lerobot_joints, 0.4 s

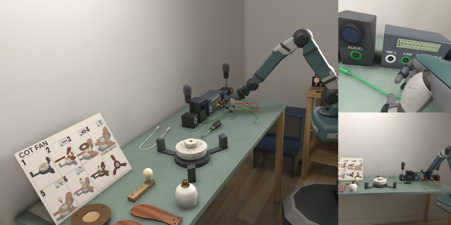R joints 10 23 119 -8 43, 631 -61 37, 34 36 -87, 73 -68 0, 15, tips 17 25 106, 17 68 108, 7 43 74. Torso joints 484. Base. Camera 463 1680 746, 27 -89 -37, -96 -25 -10
{"j1.pos": 9.5, "j2.pos": 22.9, "j3.pos": 119.0, "j4.pos": -8.0, "j5.pos": 43.3, "grip.pos": 16, "thumb_x.pos": 17.0, "thumb_y.pos": 25.4, "thumb_z.pos": 106.4, "index_x.pos": 17.1, "index_y.pos": 67.9, "index_z.pos": 107.8, "middle_x.pos": 6.5, "middle_y.pos": 43.1, "middle_z.pos": 73.7, "t1.pos": 484.1, "forward.pos": 0.0, "left.pos": 0.0, "turn_left.pos": 0.0}

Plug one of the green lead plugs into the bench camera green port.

{"j1.pos": 9.4, "j2.pos": 23.7, "j3.pos": 118.6, "j4.pos": -8.4, "j5.pos": 43.2, "grip.pos": 16, "thumb_x.pos": 17.0, "thumb_y.pos": 25.3, "thumb_z.pos": 106.4, "index_x.pos": 17.0, "index_y.pos": 67.8, "index_z.pos": 107.9, "middle_x.pos": 6.6, "middle_y.pos": 43.1, "middle_z.pos": 73.9, "t1.pos": 484.0, "forward.pos": -0.1, "left.pos": 0.0, "turn_left.pos": 0.0}
